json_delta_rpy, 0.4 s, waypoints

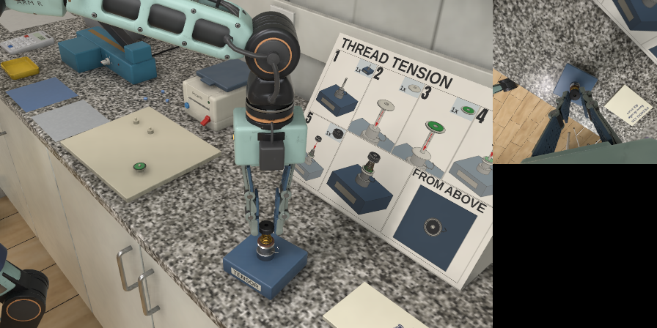R 665 -212 107, 0 -1 -100, 100 -10 0, 23. Base. Camera 551 -778 621, 12 81 -58, 99 -15 0

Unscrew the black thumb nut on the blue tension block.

{"arm": {"position": {"x": 1.4, "y": 2.7, "z": 0.9}, "rotation": {"roll": 0.7, "pitch": 0.0, "yaw": 50.3}, "grip": 0.11}}
